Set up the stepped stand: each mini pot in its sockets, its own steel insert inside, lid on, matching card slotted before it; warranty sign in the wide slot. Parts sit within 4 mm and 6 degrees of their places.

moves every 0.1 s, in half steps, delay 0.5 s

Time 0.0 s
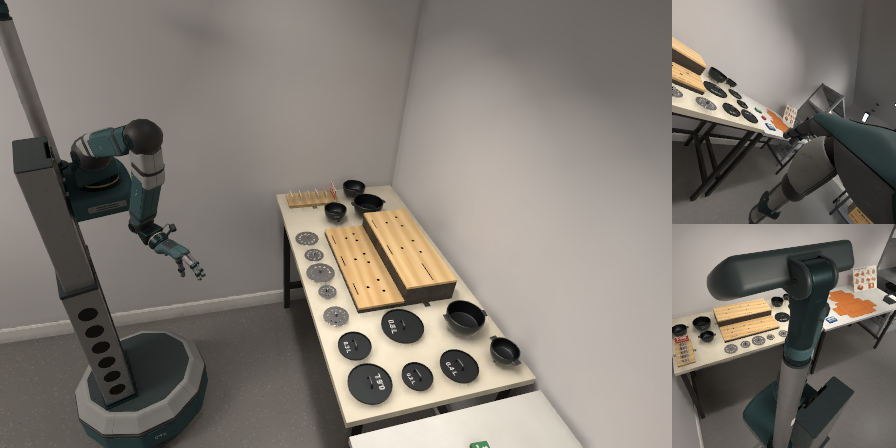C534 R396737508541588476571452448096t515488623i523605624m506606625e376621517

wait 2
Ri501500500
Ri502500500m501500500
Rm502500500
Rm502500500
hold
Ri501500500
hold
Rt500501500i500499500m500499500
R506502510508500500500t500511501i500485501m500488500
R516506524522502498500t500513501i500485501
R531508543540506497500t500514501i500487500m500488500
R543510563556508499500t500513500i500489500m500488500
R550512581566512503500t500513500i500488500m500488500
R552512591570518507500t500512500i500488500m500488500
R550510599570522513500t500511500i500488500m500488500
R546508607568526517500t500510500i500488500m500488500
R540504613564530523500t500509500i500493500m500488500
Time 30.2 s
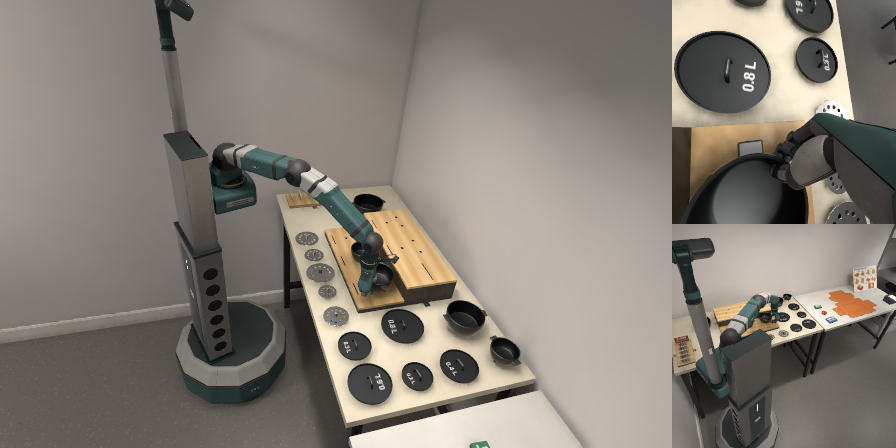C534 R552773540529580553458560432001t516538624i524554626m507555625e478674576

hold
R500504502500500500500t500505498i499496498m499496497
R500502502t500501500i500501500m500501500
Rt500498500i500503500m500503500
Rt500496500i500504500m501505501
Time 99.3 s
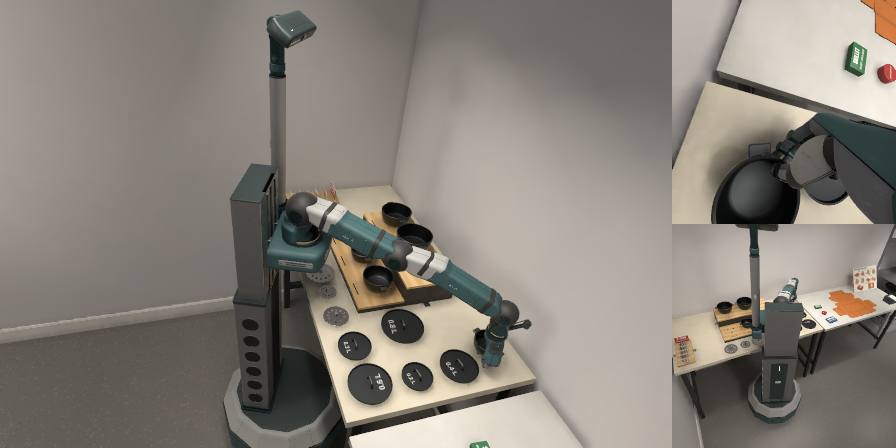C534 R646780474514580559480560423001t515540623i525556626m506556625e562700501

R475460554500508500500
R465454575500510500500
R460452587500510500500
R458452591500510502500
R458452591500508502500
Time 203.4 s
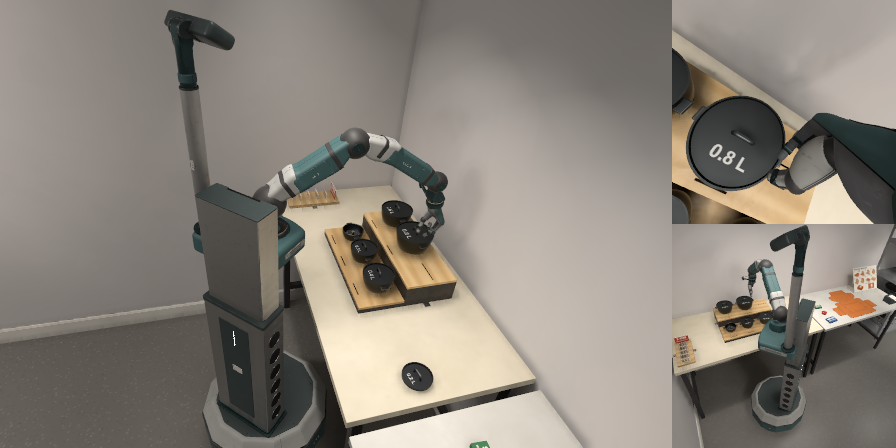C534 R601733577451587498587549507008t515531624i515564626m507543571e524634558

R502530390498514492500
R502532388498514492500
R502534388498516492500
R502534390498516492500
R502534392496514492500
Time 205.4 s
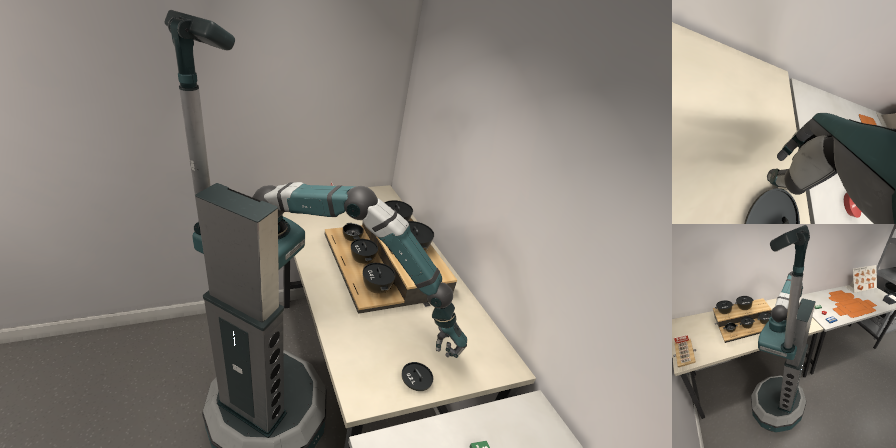C534 R605768463478597507588523458008t515531624i515564626m507544574e528656504

hold
B495500503
B486500509
B476500517
B467499523
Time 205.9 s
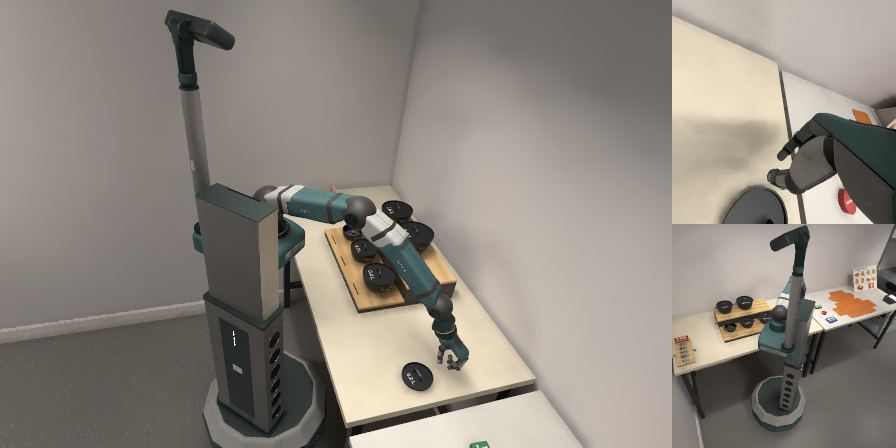C534 R605771456479598506587521456008t515531624i515564626m507544574e527662500

R500500502 B459499529
B451498533
B444498538
B438498542
B434497544
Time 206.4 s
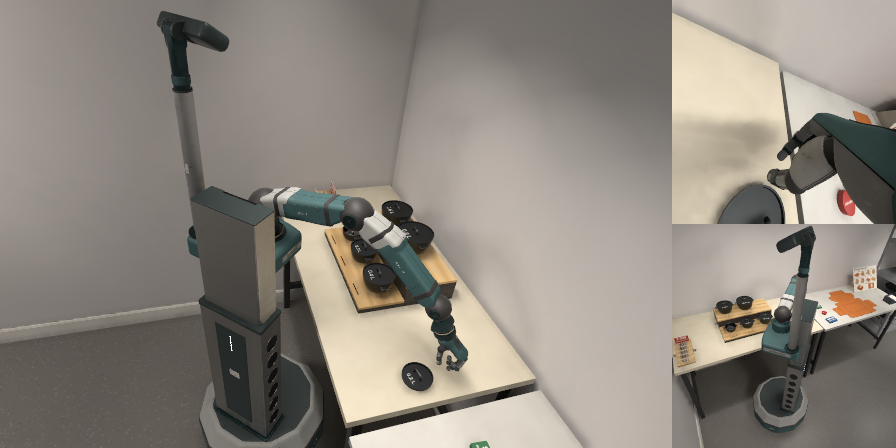C534 R603771455479598505589521459008t515531624i515564626m507544574e525662497

B431497547
R500500502500498500500 B430497547
B430497546
R502500502500500500500 B432497546
R502500500 B435497544
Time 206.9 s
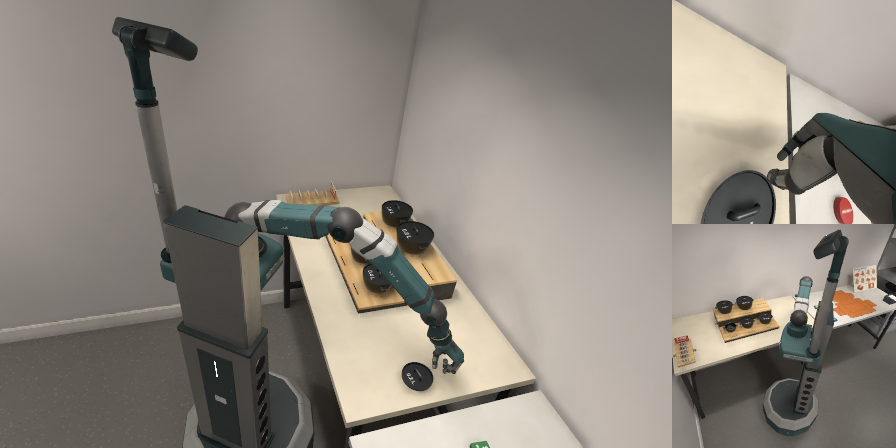C534 R599771452479598502594521471008t515531624i515564626m507544574e517661483

B440497541
B445498536
B451498531
B459499527
B469499521
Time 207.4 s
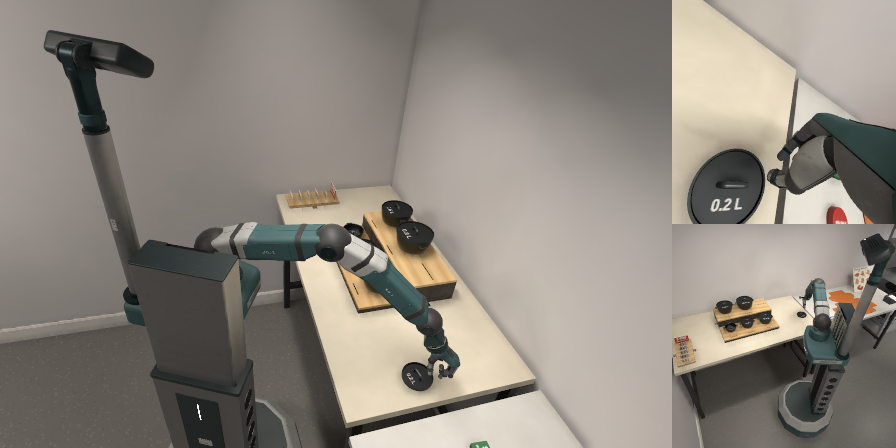C534 R595771446479598498597521489008t515531624i515564626m507544574e508661462

R500500502 B478499515
R500500500 B488499508
B493499506
B487499516
R500500502 B474499534
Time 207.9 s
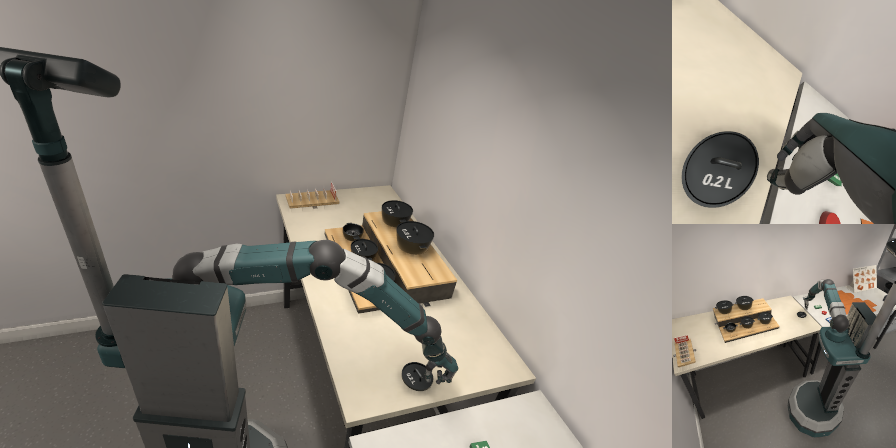C534 R592771441479598496598521501008t515531624i515564626m507544574e504662446

R498498498 B461498548
B452497558
B448497562
B450497559
B457498551
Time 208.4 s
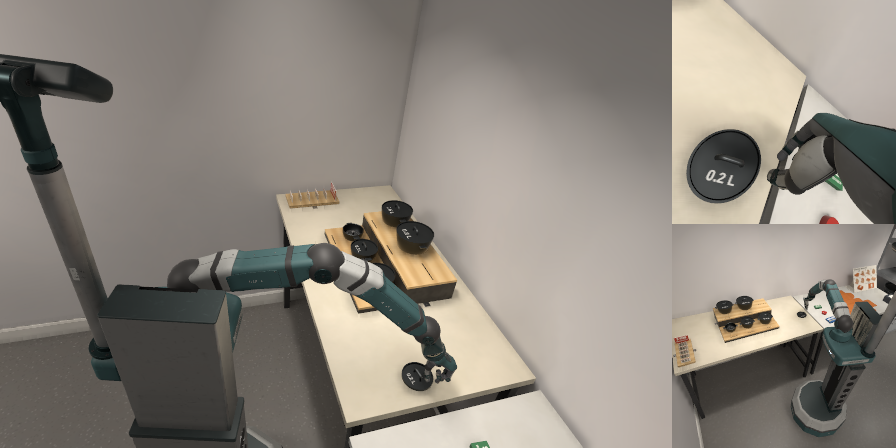C534 R592771443479598494598521506008t515531624i515564626m507544574e503662441

B469499538
B483499520
R500500504
R500500500
hold
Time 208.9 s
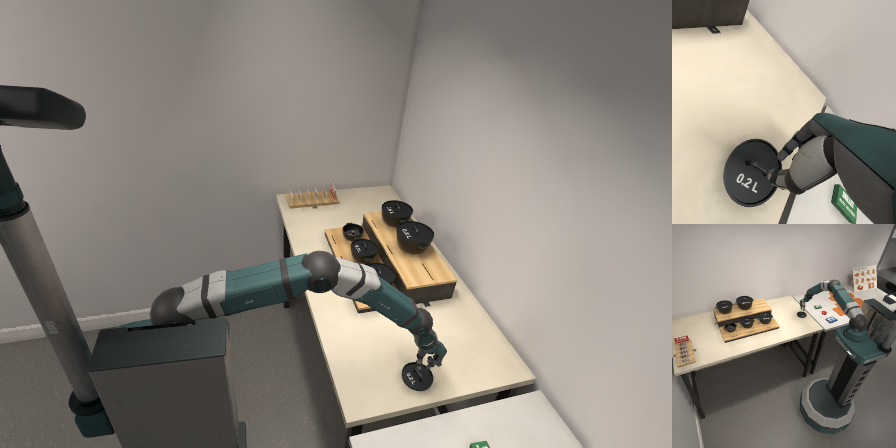C534 R587771454481598490594521527008t515531624i515564626m507544574e500661434

hold
hold
hold
hold
hold
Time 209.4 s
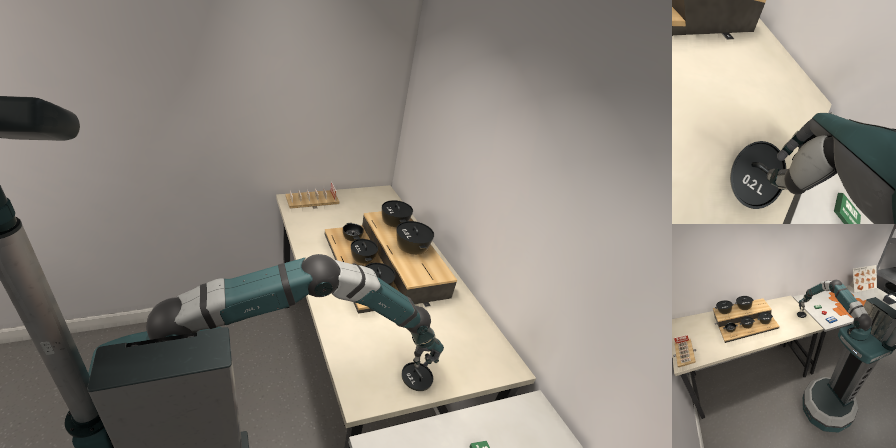C534 R586771455482598489592521532008t515531624i515564626m507544574e500661430

hold
R498514496
R496530492
R496536490
R496536492
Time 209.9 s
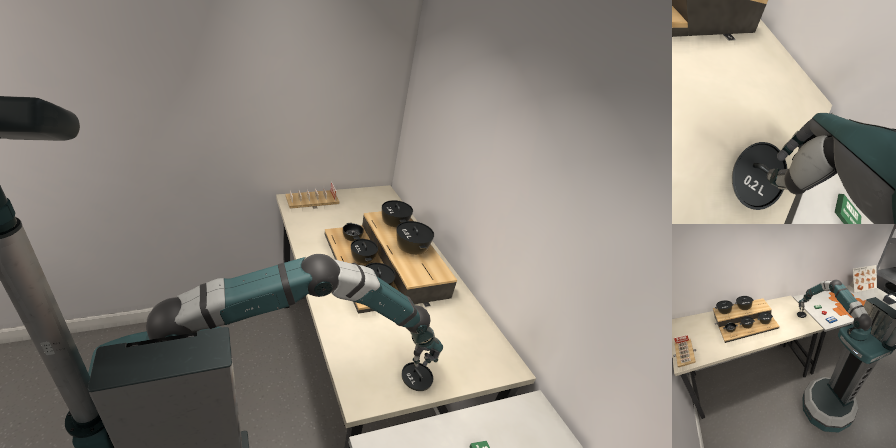C534 R585771456482598489592521532008t515531624i515564626m507544574e500661431

R494530496
R496522498
R498512498
hold
hold
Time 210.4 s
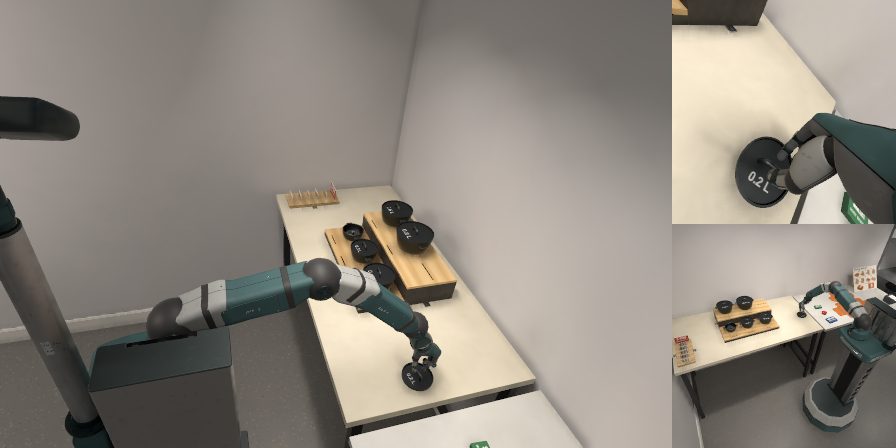C534 R585777455482598489592521532008t515531624i515564626m507544574e501664431

Rt500504500i501494500
hold
Rt500504500i501493499
Rt500504500i501493500
Rt500504500i500499500
Rt500504500
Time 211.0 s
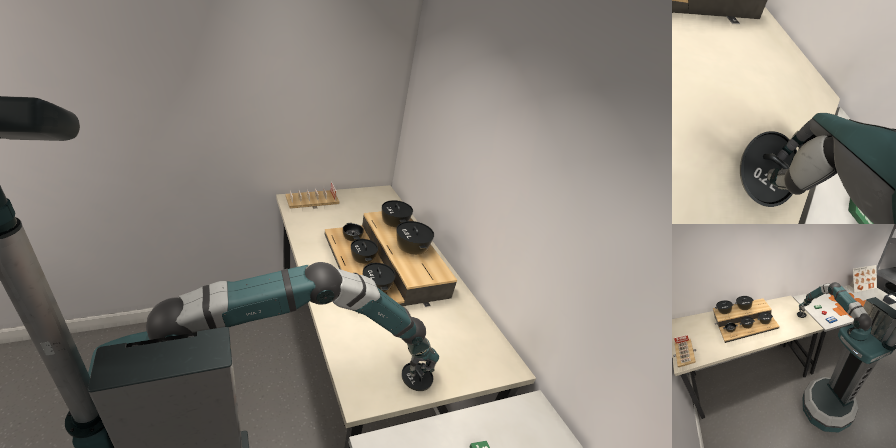C534 R584781454482598489592521532008t515531624i515564626m507544574e502667430

Rt500504500
Rt500502499i501492498
Rt500505498i502487497m500500498
Rt500508496i502485495m500500497
Rt501510497i502488496m500500497
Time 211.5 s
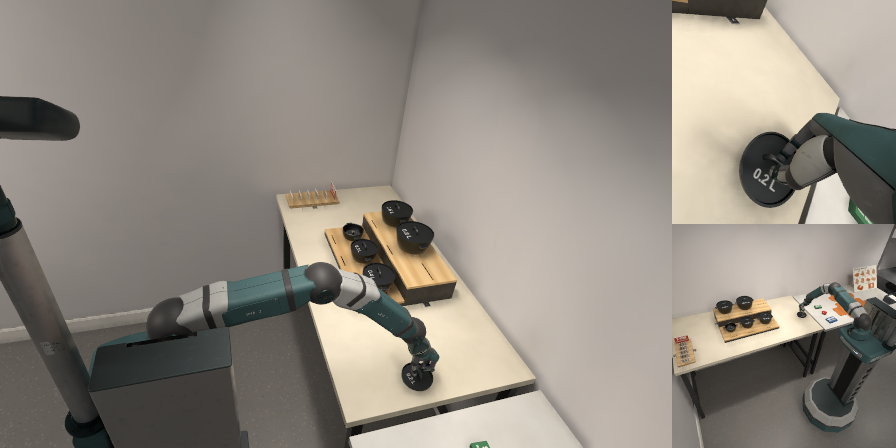C534 R584780454482598489592521532000t515536624i516556627m507544574e502667430

Rt501511496m500500497
R500496500500498500500m500500497
Rm500500497
R500498500500500500500
Rm500500497
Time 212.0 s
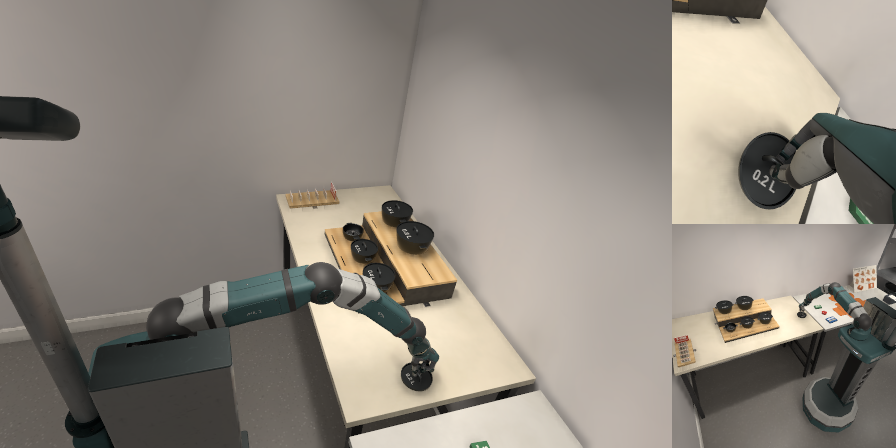C534 R584781454482598489592521532000t515537624i516553626m507544572e502667430

R500488496
R504472488500502500500
R510452474500504498500m500500497
R513434460500506498500
R515422450500508498500
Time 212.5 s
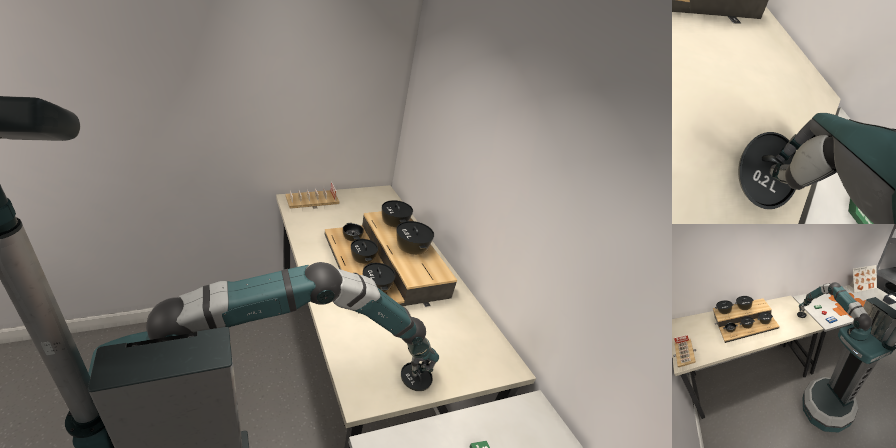C534 R584781454482598488592521532000t515537624i517553626m507544568e502667431

R517420446500508498500
R517422446500508498500
R519422444500508498500
R517430450498506498500
R513442460498504498500
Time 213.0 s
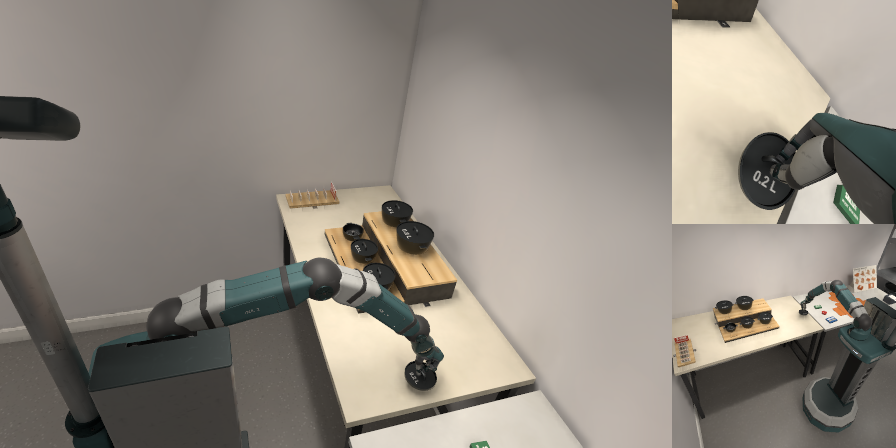C534 R586772449482598489593520530000t515537624i517553626m507544563e501661428

R508462474500504500500
hold
hold
R500498500
Rt502511497m500501500
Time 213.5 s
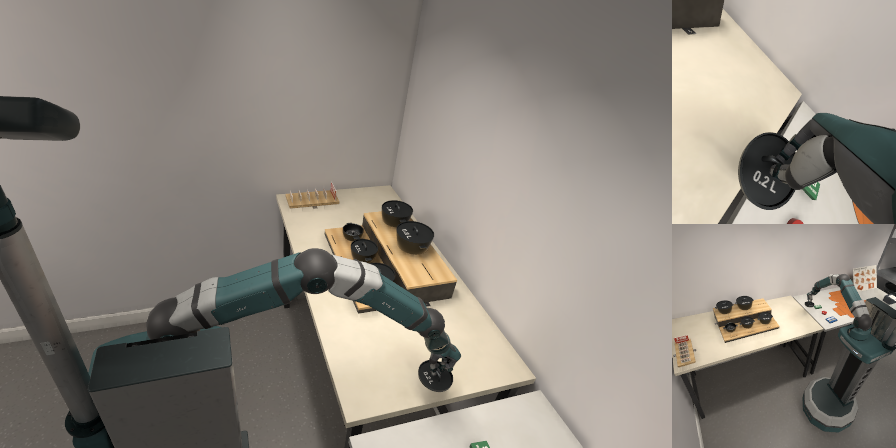C534 R590752435484598490596518523000t515538624i517553626m507544563e497649420

B501500500
B505500500
B510500500
B515500502
B520500505
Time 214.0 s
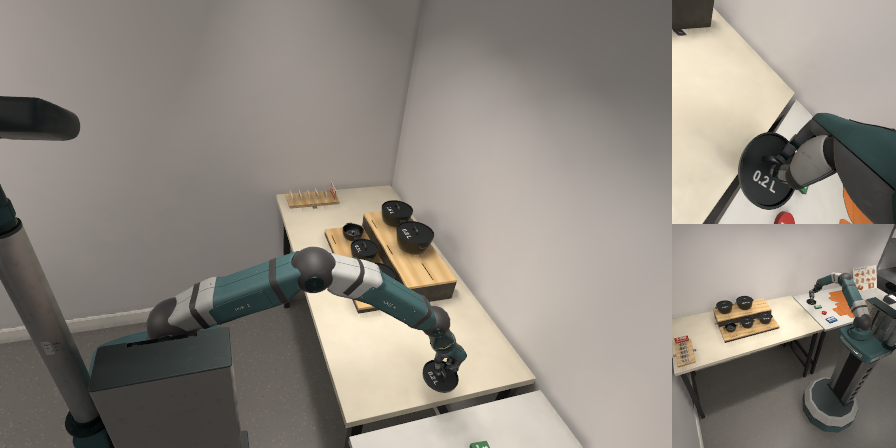C534 R592748432484598490596518521000t515538624i517553626m507544563e497647419

B526500506
B531501507
B536501508
B540501507
B545501506
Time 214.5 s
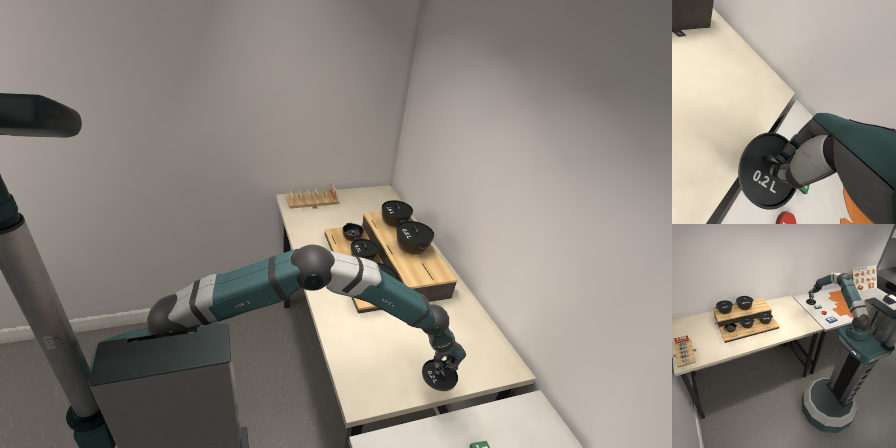C534 R591747434484598490596518520000t516538624i517554626m507545563e496647421

B549501505
B553501505
B557502504
B560502503
B563502501
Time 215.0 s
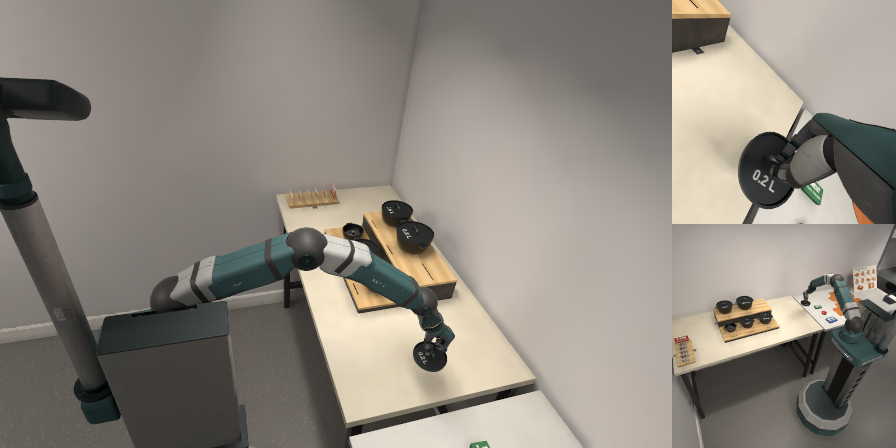C534 R586748450484598490596518520000t516538624i517554626m507545563e492647438

B566501499
B569501498
B571501499
B573501499
B574501498
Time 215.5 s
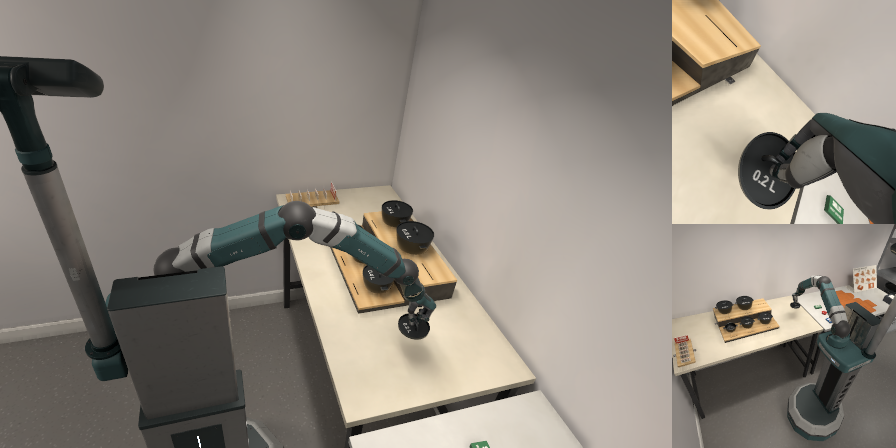C534 R579748480484598490596518521000t516538624i517554626m507545563e484647467

B574501498
B576501498
B576501498
B576500498
B575500498
